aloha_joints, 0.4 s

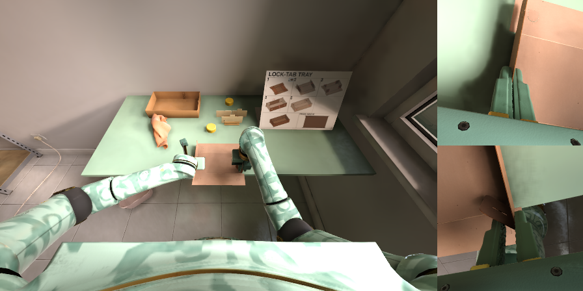R joints 19 -6 -18 94 52 -139 -108, 422 -105 810, 1 2 -100, -1 -100 -2, 12. L joints 38 29 -72 103 32 -87 -82, 466 110 801, 58 -2 -82, -1 -100 1, 0. Torso joints 367. Base. Head 0 54. Camera 128 0 1394, 58 0 -81, 0 -100 0
[0.663, 0.506, -1.258, 1.790, 0.554, -1.519, -1.428, 0.00, 0.331, -0.109, -0.315, 1.644, 0.908, -2.418, -1.885, 0.11, 0.367, 0.000, 0.000, 0.000, 0.001, 0.948]

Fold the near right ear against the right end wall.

[0.665, 0.505, -1.257, 1.787, 0.560, -1.523, -1.431, 0.00, 0.340, -0.067, -0.360, 1.571, 0.872, -2.296, -1.916, 0.07, 0.367, 0.000, 0.000, 0.000, 0.000, 0.948]
